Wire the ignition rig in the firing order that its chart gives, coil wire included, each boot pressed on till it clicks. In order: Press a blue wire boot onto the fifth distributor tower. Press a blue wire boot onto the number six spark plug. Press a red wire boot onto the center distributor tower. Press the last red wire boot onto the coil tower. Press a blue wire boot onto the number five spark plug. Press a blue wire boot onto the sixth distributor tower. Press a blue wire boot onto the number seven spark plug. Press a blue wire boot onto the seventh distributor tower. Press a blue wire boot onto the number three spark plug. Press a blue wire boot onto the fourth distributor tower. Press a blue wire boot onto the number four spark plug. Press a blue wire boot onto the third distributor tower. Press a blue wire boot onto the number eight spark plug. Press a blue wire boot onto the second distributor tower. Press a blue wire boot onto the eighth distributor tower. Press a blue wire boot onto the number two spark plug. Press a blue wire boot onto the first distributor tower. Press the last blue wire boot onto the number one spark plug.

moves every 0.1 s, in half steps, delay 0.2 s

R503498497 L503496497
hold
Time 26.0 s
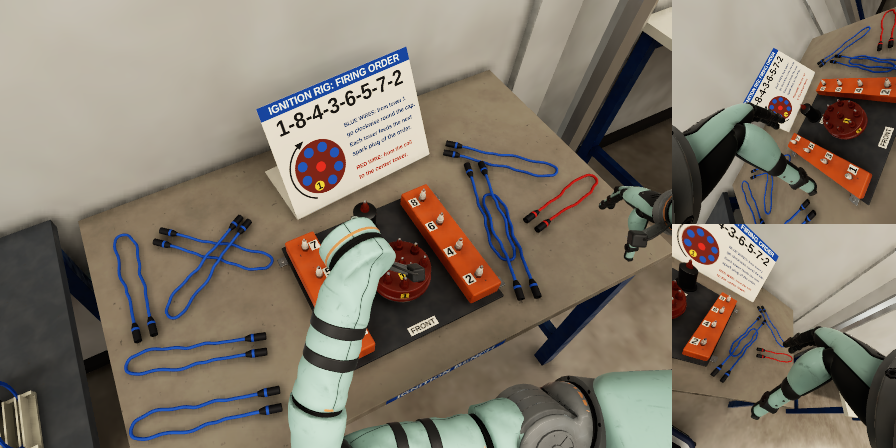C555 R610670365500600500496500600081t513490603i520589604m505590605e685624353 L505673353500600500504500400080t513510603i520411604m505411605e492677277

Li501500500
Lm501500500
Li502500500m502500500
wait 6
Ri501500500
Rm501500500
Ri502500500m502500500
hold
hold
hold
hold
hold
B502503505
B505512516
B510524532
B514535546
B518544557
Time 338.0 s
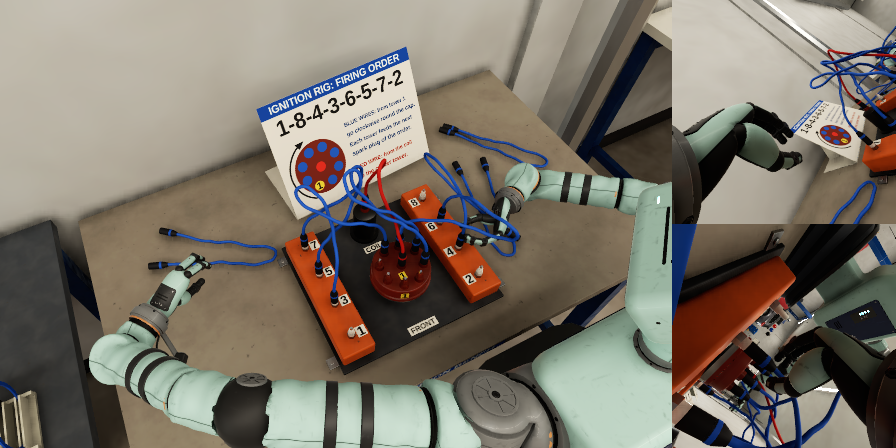C555 R568733405402501480520497402023t513521604i520557605m505557605e669710405 L432702362529566569471575441022t513478605i520443605m505443605e470663291

R533498511495508473500
R527500514496510470500
R522500513496510467500e517460511
R519500513496510467500
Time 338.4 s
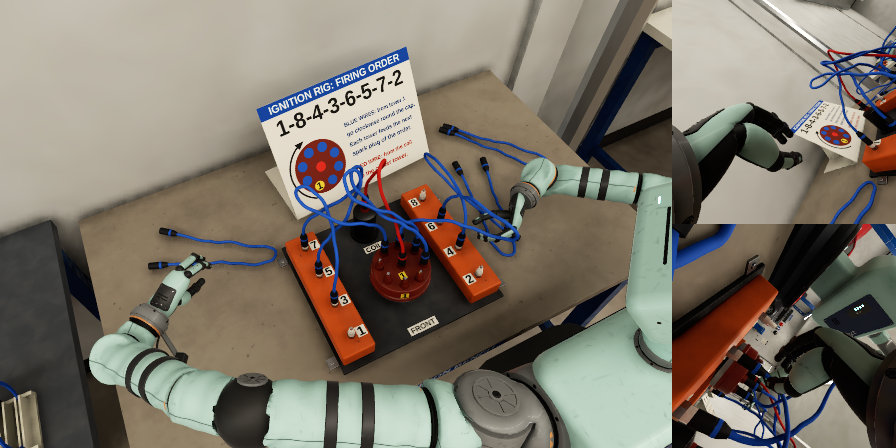C555 R575733408402517486513491401023t513521604i520557605m505557605e677704405 L432702362529566569471575441022t513478605i520443605m505443605e470663291

R519500513496510467500
R517500514494510468500
R516498513494510468500
R516498513495512465500
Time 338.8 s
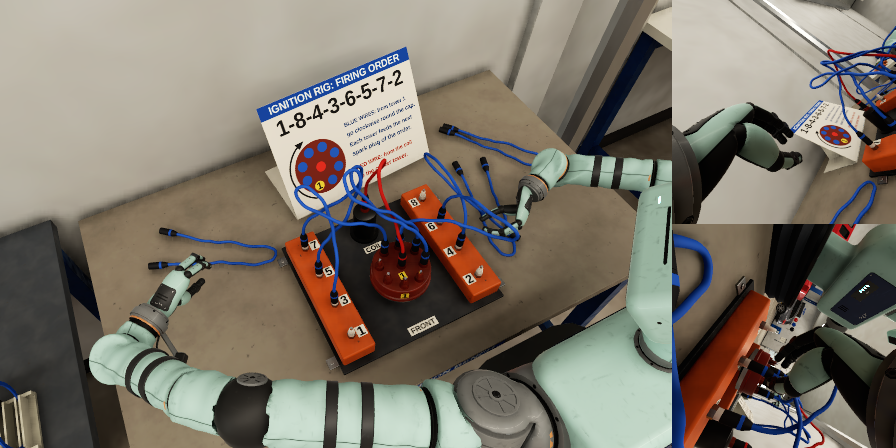C555 R579735411409541493502486401023t513521604i520557605m505557605e680695408 L432702362529566569471575441022t513478605i520443605m505443605e470663291

R515498511495512465500
R515498511496510467500
R513498513496510467500
R513498513496512467500
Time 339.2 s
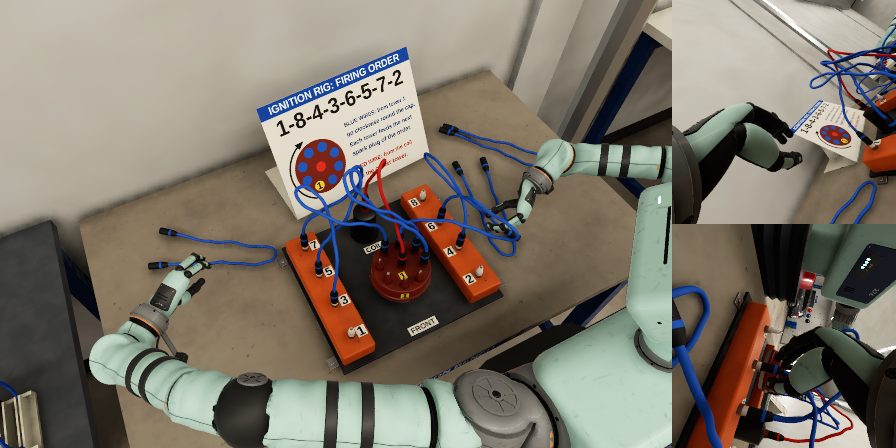C555 R583736415422562498489483402023t513521604i520557605m505557605e680688410 L432702362529566569471575441022t513478605i520443605m505443605e470663291

R512498511494512468500
R512498511494510468500
R512498511496510467500
R510498512496512467500
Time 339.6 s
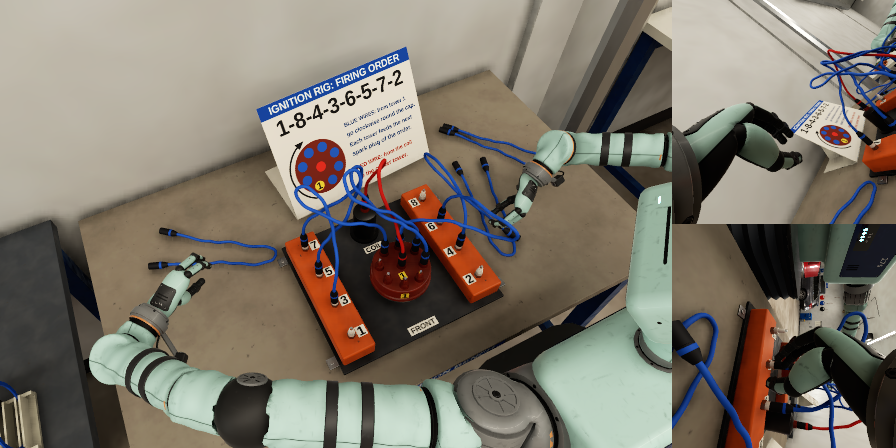C555 R586737418440580501476483404023t513521604i520557605m505557605e678681412 L432702362529566569471575441022t513478605i520443605m505443605e470663291

R510498512496512467500
R510498512495510465500
R510500512495510465500
R510500512496512467500
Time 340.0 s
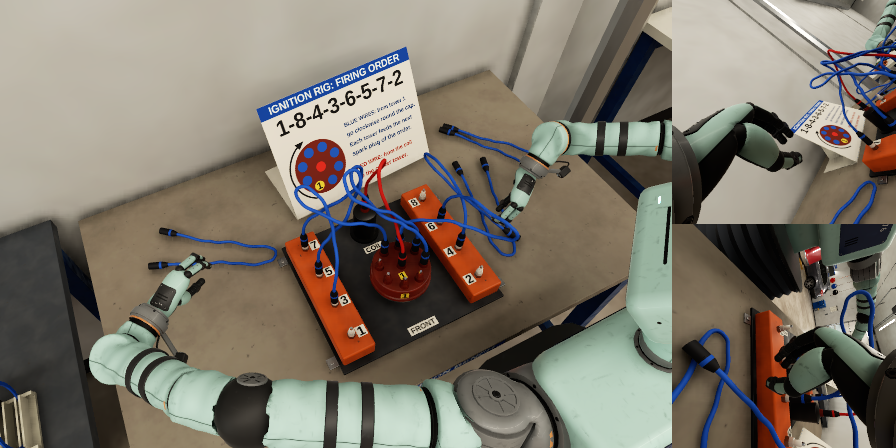C555 R588737421462592502464487408023t512521604i520557605m505557605e673675414 L432702362529566569471575441022t513478605i520443605m505443605e470663291

R509502511497512469500
R509506511497510469500
R506510508497510471500
R504514505496508477500
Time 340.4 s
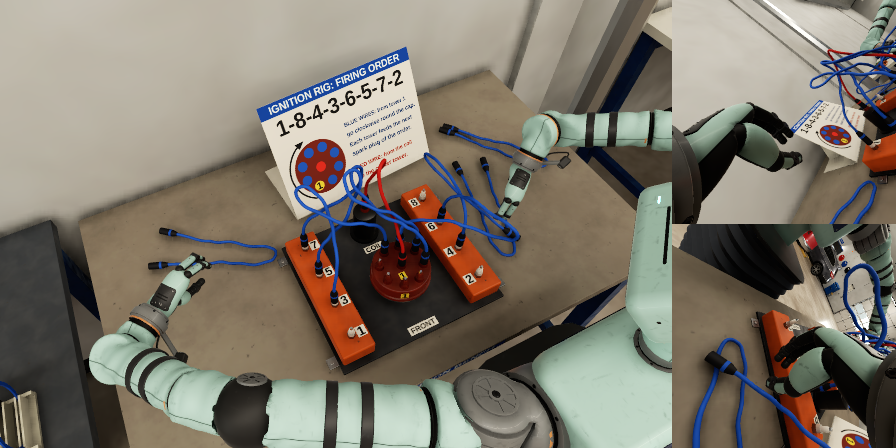C555 R591739423486599501454495411023t512521604i520557605m505557605e666671416 L432702362529566569471575441022t513478605i520443605m505443605e470663291

R504508502498504486500
hold
hold
R505508496506496510500
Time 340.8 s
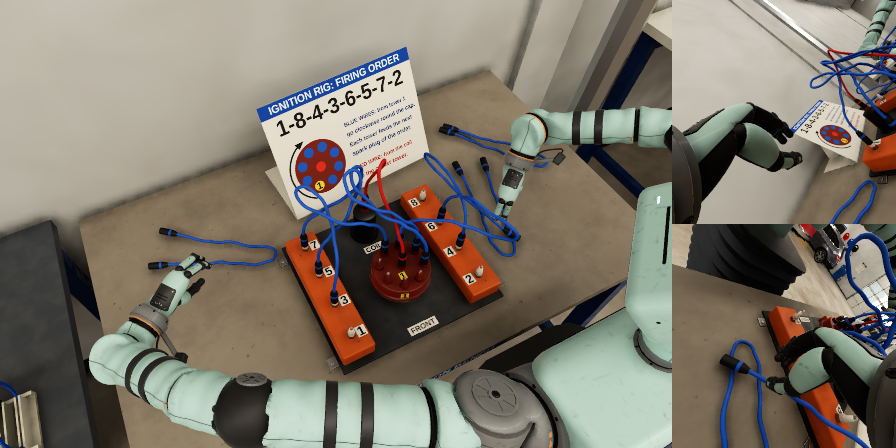C555 R592741425501600499449500414023t512521604i520557605m505557605e662671417 L432702362529566569471575441022t513478605i520443605m505443605e470662291

R506520492511494522500
R512522490513494525500
R517520489515494527500
R515520487514492530500
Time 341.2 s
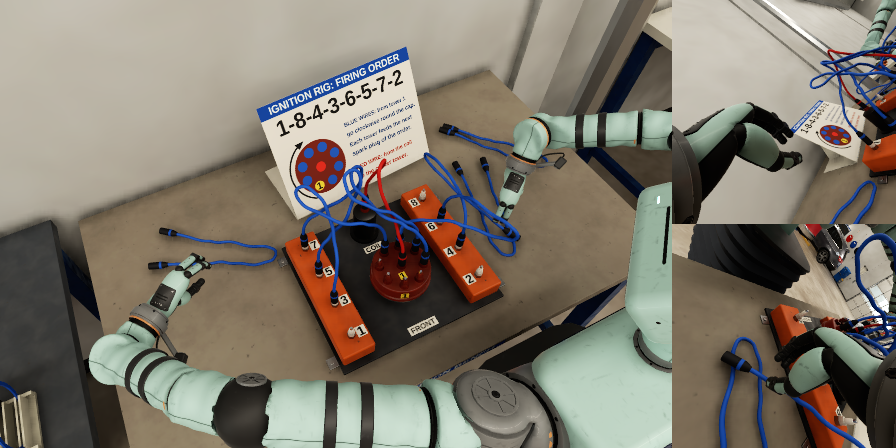C555 R592744424491599505452500412023t512521604i520557605m505557605e668674416 L432702362529566569471575441022t513478605i520443605m505443605e470662290

R514522488513492525500
R505526496509496516500
R496532501504498507500
R491528502
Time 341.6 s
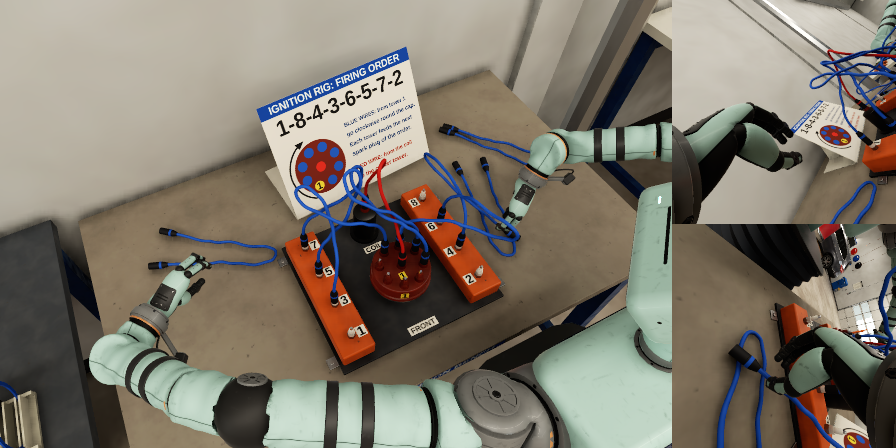C555 R594749422472595514457500410023t512521604i520557605m505557605e675678413 L432702362529566569471575441022t513478605i520443605m505443605e470663291

R494520502501500502500
R497510500
R502500499
hold
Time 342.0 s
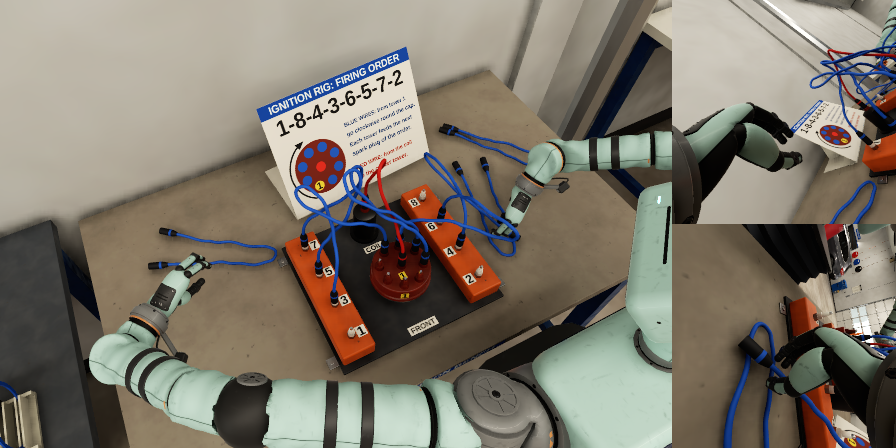C555 R592755423470594514457500410023t512521604i520557605m505557605e673682413 L432702363529566569471575441022t513478605i520443605m505443605e470663291

Rt500502500i500498500m500498500
Rt500504500i500499500m500499500
Rt500502500i500498500m500498500
Rt500503500
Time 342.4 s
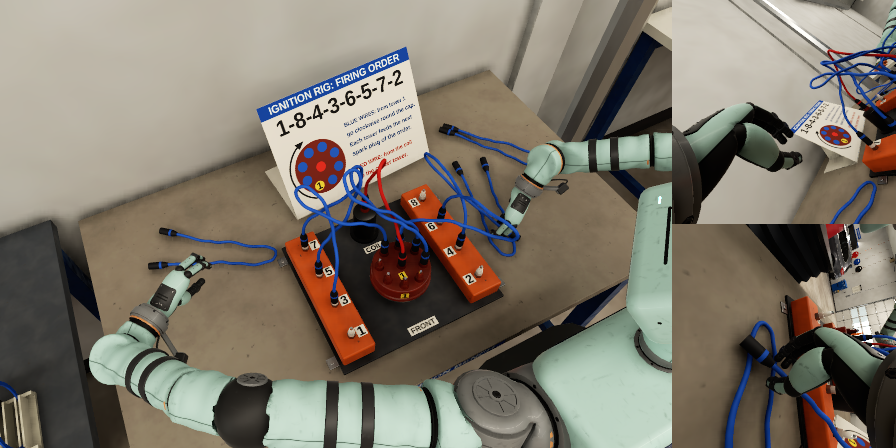C555 R592755423470594515457500410020t513523604i520556605m505555605e673682413 L432702362529566569471575441022t513478605i520443605m505443605e470663291

Rt501506498i500496499m500496499
Rt500504500i500496500m500496500
Rt500503500i500496500m500496500
Ri500497501m500496501
Rt500503500i500496500m500496500
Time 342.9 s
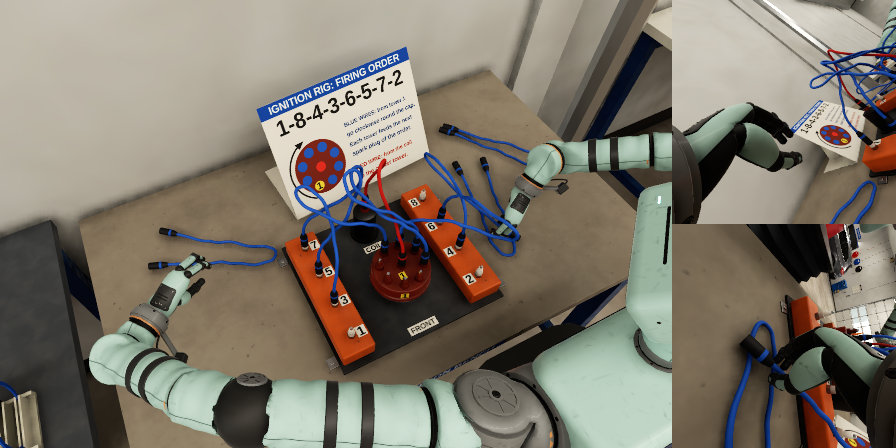C555 R592755423470594515457500410011t513528604i520552605m505552605e673682413 L432702362529566569471575441022t513478605i520443605m505443605e470663291

Ri500495500m500495500
Rt500503501i500494500m500495500
Rt500503500i500495500m500495500
Rt500504500i500494499m500495500
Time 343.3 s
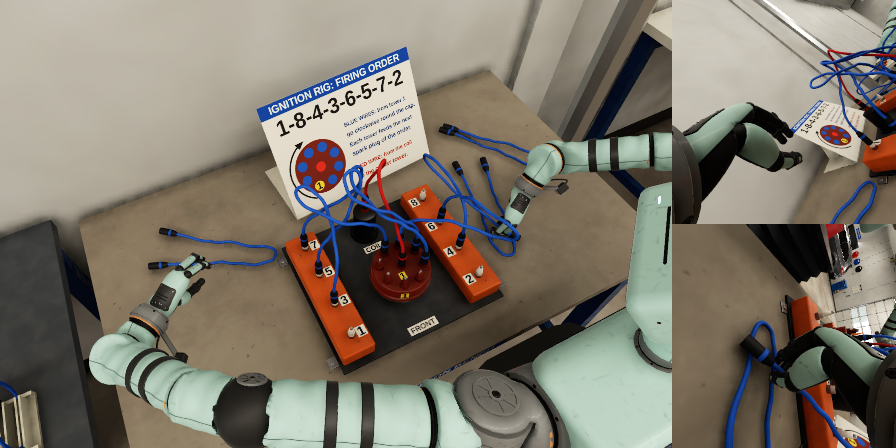C555 R592755423470594515457500410004t513530604i520547605m505547605e673682413 L432702362529566569471575441022t513478605i520443605m505443605e470663291

Rt500506500i500493499m500494500
Rt500502499m500494499
Rt500506498i498496499m500496498
Rt500513496i497494498m499493496
